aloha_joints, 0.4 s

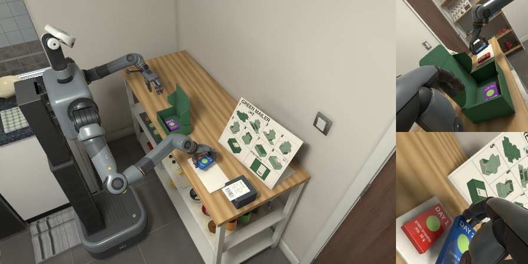R joints -3 46 -8 112 27 -60 8, 541 -395 928, 7 -22 -97, 98 20 2, 85, tips 16 -2 123, 28 99 124, 6 100 125, -17 93 121. L joints 10 44 -6 116 89 -70 -43, 514 168 1019, 11 -33 -94, -30 89 -35, 83, tips 17 3 124, 28 -96 124, 6 -96 125, -13 -40 66. Torso joints 745. Base. Camera 48 -1223 2113, 34 62 -71, 87 -48 0
[0.168, 0.770, -0.105, 2.026, 1.550, -1.225, -0.758, 0.87, 0.017, 0.003, 0.124, 0.028, -0.096, 0.124, 0.006, -0.096, 0.125, -0.013, -0.040, 0.066, -0.059, 0.807, -0.140, 1.946, 0.469, -1.048, 0.145, 0.89, 0.016, -0.002, 0.123, 0.028, 0.099, 0.124, 0.006, 0.100, 0.125, -0.017, 0.093, 0.121, 0.745, 0.000, 0.000, 0.000]

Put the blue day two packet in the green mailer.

[0.168, 0.770, -0.105, 2.027, 1.550, -1.225, -0.758, 0.87, 0.017, 0.003, 0.124, 0.029, -0.097, 0.124, 0.006, -0.097, 0.125, -0.013, -0.040, 0.066, -0.093, 0.901, -0.163, 2.065, 0.687, -1.001, -0.083, 0.74, 0.017, 0.008, 0.124, 0.027, 0.092, 0.125, 0.006, 0.099, 0.125, -0.017, 0.093, 0.121, 0.745, 0.000, 0.000, 0.000]
